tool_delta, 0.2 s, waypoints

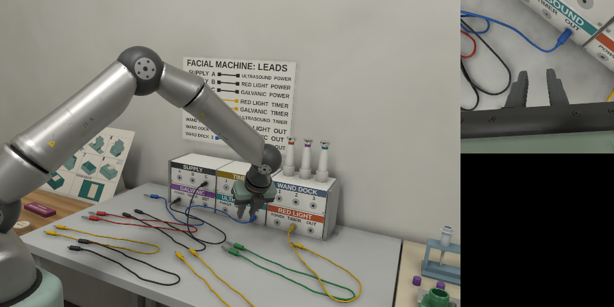R 65 430 1016, -15 85 50, 96 0 29, 25. Base. Camera 509, 1 25 97, 100 -4 0

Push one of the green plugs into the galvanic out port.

R474483485519504471500 B500500500
